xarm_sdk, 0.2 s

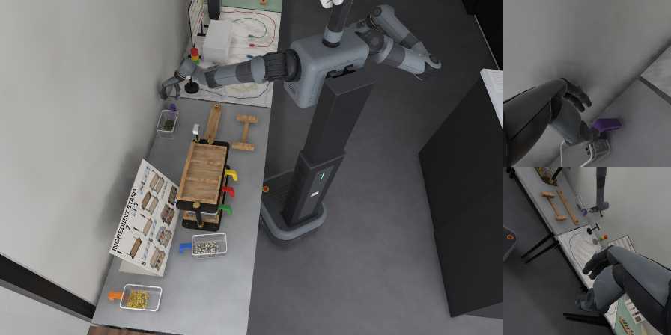R 330 -398 380, 29 -11 -95, 33 94 0, 44, tips 16 16 124, 26 77 125, 6 77 124, -13 41 66. L 585 550 113, -30 18 -94, -51 -86 0, 43, tips 17 -17 124, 26 -77 125, 6 -77 125, -15 -77 121. Base. Camera -784 790 1462, 47 -28 -84, -44 -90 5
right.set_servo_cartesian([329.6, -398.0, 380.3, -179.8, 18.1, 160.6])
right.set_gripper_position(390)
right.move_thumb(16.4, 16.1, 123.8)
right.move_index(26.2, 76.7, 125.0)
right.move_middle(5.6, 76.8, 124.5)
right.move_ring(-13.1, 40.5, 66.4)
left.set_servo_cartesian([585.3, 549.9, 112.8, -179.8, 20.4, -30.7])
left.set_gripper_position(384)
left.move_thumb(16.8, -16.9, 123.5)
left.move_index(26.2, -76.5, 124.6)
left.move_middle(5.6, -76.9, 124.7)
left.move_ring(-15.3, -76.9, 121.1)
base.move(0.0, 0.0, 0.0)

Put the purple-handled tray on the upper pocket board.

right.set_servo_cartesian([329.8, -398.2, 380.2, -179.8, 18.1, 160.6])
right.move_thumb(16.5, 16.2, 123.8)
right.move_ring(-13.2, 40.5, 66.1)
left.set_servo_cartesian([582.3, 550.7, 104.7, -179.8, 20.4, -30.7])
left.move_thumb(16.7, -17.0, 123.5)
left.move_ring(-15.2, -76.3, 121.0)
